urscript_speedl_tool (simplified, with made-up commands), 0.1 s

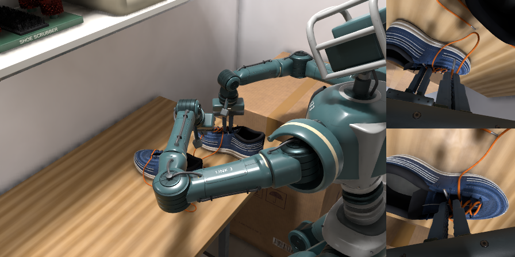R 105 810 1156, 1 100 9, -100 1 0, 9. L 13 755 1055, 21 80 57, -97 10 23, 2. Base. Camera 919, -2 57 82, 100 3 0

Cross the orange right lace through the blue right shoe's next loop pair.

right: speedl(in_tool([0.001, 0.001, -0.009, 0.00, 0.00, 0.00]), a=5)
right: rq_move(215)
left: speedl(in_tool([0.000, 0.000, 0.000, 0.00, 0.00, 0.00]), a=5)
left: rq_move(255)
set_base([0.000, 0.000, 0.00])
